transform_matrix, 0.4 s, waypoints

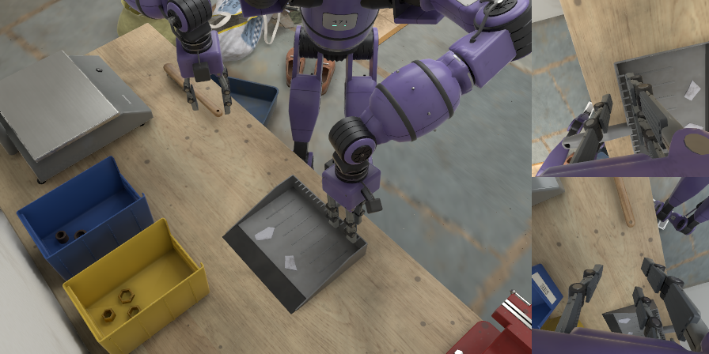R 392 -293 1077, -1 2 -100, -24 97 2, 60. L 629 39 964, 8 6 -100, 71 -71 1, 30. Camera 1239 -34 1956, -58 -10 -81, -10 99 -5
right matrix: -0.971 -0.238 -0.009 0.392 -0.238 0.971 0.022 -0.293 0.004 0.023 -1.000 1.077; gripper: 0.060
left matrix: 0.704 0.706 0.078 0.629 0.704 -0.708 0.060 0.039 0.098 0.013 -0.995 0.964; gripper: 0.030

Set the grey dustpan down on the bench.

right matrix: -0.972 -0.236 -0.007 0.392 -0.236 0.971 0.020 -0.293 0.002 0.021 -1.000 1.077
left matrix: 0.704 0.705 0.084 0.612 0.704 -0.709 0.050 0.082 0.094 0.024 -0.995 1.031; gripper: 0.058
